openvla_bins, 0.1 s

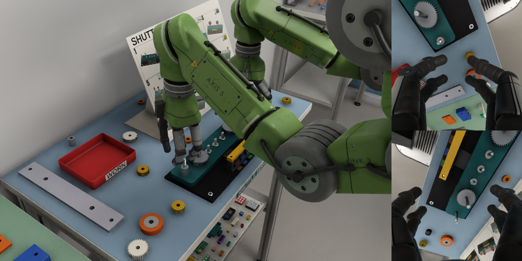R 120 -56 976, -3 84 54, -99 -10 11, 107, tips 18 -62 146, 18 60 147, -18 61 147, -18 -61 147. L -35 45 807, -3 80 59, 43 55 -72, 30, tips 18 23 146, 18 -23 147, -18 -23 146, -18 22 146. Base. Camera 1530, 2 -80 -59

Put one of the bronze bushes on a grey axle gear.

124 129 128 126 120 122 193 128 131 128 128 126 128 128 127 128 128 129 128 128 128 128 128 128 128 61 128 128 128 128 128 128 128 128 128 128 128 128 128 128 128
